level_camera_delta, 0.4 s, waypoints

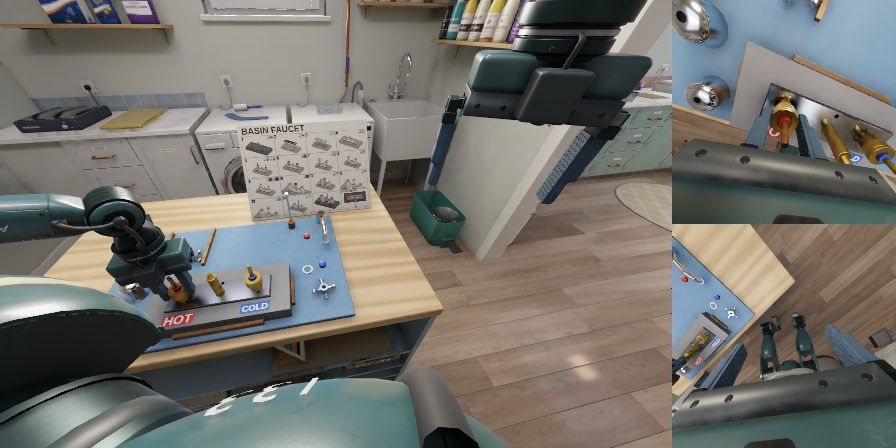R 180 135 232, 0 100 0, 94 0 -33, 110. L -330 413 262, 0 100 -1, 94 1 33, 35. Base. Camera 493, 0 65 76, 100 0 0

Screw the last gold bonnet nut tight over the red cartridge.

R500501501 L500500503501560499490 B500500500
